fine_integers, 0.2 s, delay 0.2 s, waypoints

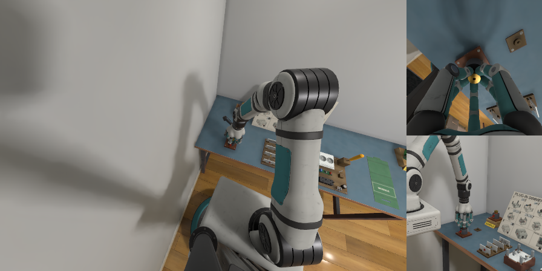R 478 238 915, -1 0 -100, 16 -99 0, 18, tips 0 -17 146, 17 -6 146, 10 14 146, -11 14 146, -17 -5 146. Base. Camera 2 217 1738, 44 21 -87, 43 -90 0
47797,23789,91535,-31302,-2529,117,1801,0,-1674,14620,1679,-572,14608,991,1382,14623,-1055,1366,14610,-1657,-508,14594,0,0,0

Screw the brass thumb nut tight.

47877,23767,91685,-29777,10179,59,412,0,-438,13956,-42,87,13535,-69,-47,13611,-37,-115,13587,-44,-149,13619,-52,-34,0
